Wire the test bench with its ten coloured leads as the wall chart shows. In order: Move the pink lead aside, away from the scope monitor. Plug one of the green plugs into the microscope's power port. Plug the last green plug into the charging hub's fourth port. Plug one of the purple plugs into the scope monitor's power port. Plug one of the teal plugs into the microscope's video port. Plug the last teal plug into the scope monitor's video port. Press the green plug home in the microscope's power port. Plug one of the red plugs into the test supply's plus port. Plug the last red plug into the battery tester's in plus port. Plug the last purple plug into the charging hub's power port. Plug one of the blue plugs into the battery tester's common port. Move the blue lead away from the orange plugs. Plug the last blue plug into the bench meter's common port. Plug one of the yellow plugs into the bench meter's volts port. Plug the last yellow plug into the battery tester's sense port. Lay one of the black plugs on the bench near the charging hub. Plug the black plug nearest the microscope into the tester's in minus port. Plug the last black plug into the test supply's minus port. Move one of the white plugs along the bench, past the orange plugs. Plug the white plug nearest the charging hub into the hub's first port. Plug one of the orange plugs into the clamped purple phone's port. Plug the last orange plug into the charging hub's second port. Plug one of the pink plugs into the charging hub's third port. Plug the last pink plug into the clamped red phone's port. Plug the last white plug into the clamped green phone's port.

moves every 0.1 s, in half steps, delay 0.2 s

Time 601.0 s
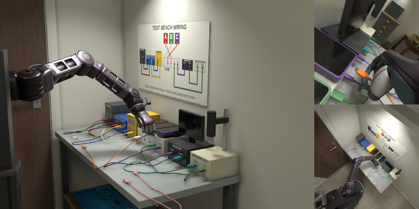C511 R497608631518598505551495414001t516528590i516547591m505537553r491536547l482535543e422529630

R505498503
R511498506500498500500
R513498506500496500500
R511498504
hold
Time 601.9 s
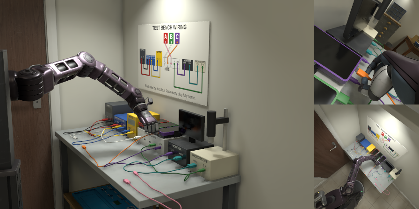C511 R499608632518598506553495415001t516528590i516547591m505537553r491536547l482535543e424530630

Rt502522487i505480484
R502498502507504503500t502522486i505479483
R502498502511508506500t503522486
R503498504511508506500
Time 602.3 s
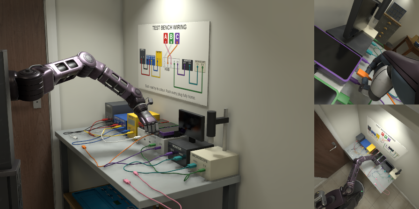C511 R500608632518598506553495415001t515528589i516547591m505537553r491536547l482535543e424530630

R503498504507506503500
R501498504498504498500
R501498504489502494500
R501498504484500490500
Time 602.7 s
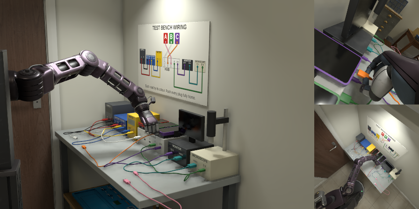C511 R500608633515598511548502412001t513529589i516547591m505537553r491536547l482535543e427528628

R501498504484500489500
R501498504487500492500
R501498504491500495500
R503498504502502500500
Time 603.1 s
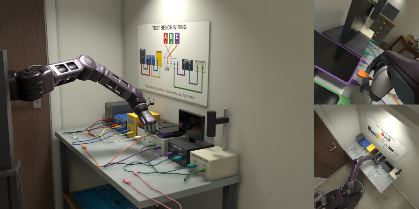C511 R500608632521598501547491412001t513529589i516547591m505537553r491536547l482535543e425533630

R503498504511504504500
R503500504511504506500
R505500503509504505500
hold
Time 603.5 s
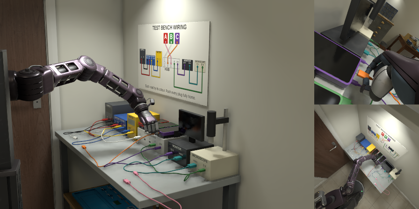C511 R500608633520598502545492411001t512529589i516547591m505537553r491536547l482535543e425534630

R503498506
R501498506
hold
hold
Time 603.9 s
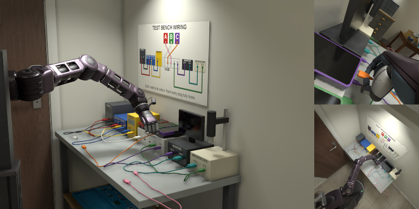C511 R500608633519598504544495410001t511529589i516547591m505537553r491536547l482535543e427533629

R501498508500500500500t508521486
R500498510500502500500
R501500508500504500500
R505500505
R505500505500502500500
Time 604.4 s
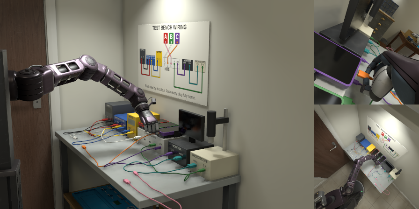C511 R500608633519598503543495410001t512529589i516547591m505537553r491536547l482535543e427533629

R503498508500502500500
R505498505500504500500
R507500503
R507500505502502498500
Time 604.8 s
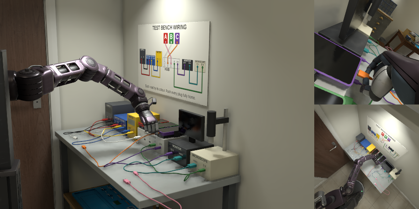C511 R500608633519598502541494409001t513529589i516547591m505537553r491536547l482535543e427534629

R505500507
R505498507500500500500
R507498505
R507500507
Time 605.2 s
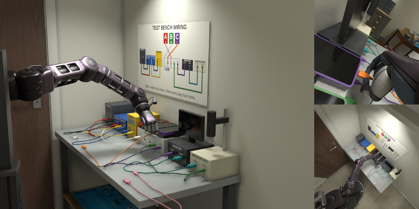C511 R501608633520598503539495408001t512529589i516547591m505537553r491536547l482535543e428535629

hold
R505500505
R505498503
R507498503
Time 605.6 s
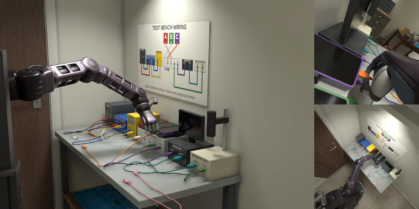C511 R501608634519598502539494408001t513529589i516547591m505537553r491536547l482535543e428536628

hold
R505498505
hold
hold
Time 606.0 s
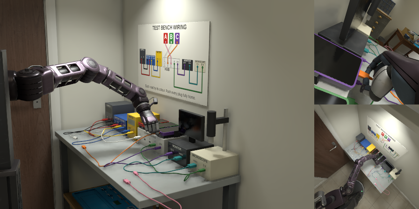C511 R501608634519598502539495408001t512529589i516547591m505537553r491536547l482535543e429536628

R502498502500486500500
R498498498500476500500t507517490i504483488
R498498498500480500500t502506497i501493497
Rt499499500i500501500
R500498500t498497500i500503500
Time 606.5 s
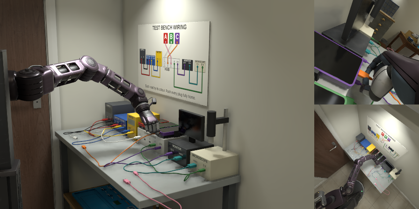C511 R501608634519598504546495411001t514528590i516547591m505537553r491536547l482535543e427533629

Rt499496500i500504500
Rt500494501i499507500m500499504r500500503l500500501
Rt501496501m500499506r500499503l500498505
Rt501500500m500499506r500498506l500499504
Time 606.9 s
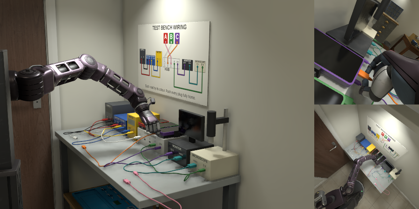C511 R501608634519598504549494413005t513526590i515550591m505537553r491536547l482535543e426532629

R497494496i500501500m500500505r500499503l500499502
R495484495t501501500m500500504l500500501
R487472492r500500502l500500501
R469464483500498500500t501500500
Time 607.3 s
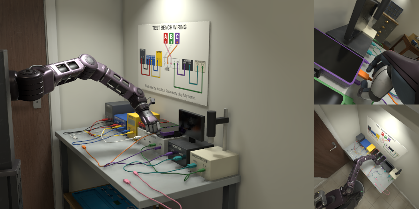C511 R501608634519598504549494413011t513522590i514556592m505536560r492534552l482533547e426532629

R453464471500494500500l501500501
R437466462500490498500r500500502l501500501
R432472459500488498500
R453482471l500500501
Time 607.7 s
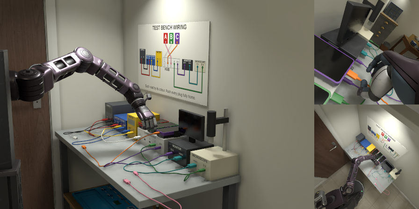C511 R496601630519598505551495414011t514523590i515556592m505536562r492534554l482533548e420524630

R482494487
hold
hold
hold
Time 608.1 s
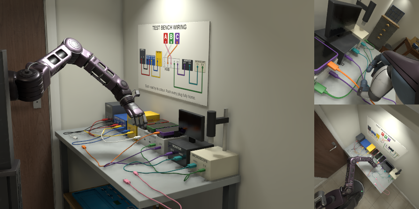C511 R486598625519598506556494417011t514523590i515556592m505536562r492534555l482533549e411516631

R473498509502484500500t500498500i500502500
R452500518502470500500
R439502522502462500500
R441504522504462499500
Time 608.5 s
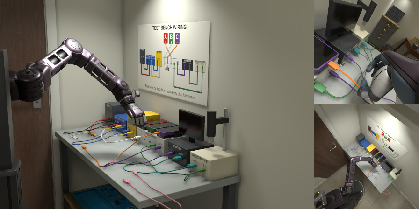C511 R486598625519598506556494417011t515523590i515556592m505536562r492534555l482533549e409515631

R441504522504462499500
R442502520504462499500
R442502520502462500500
R441502522502462500500
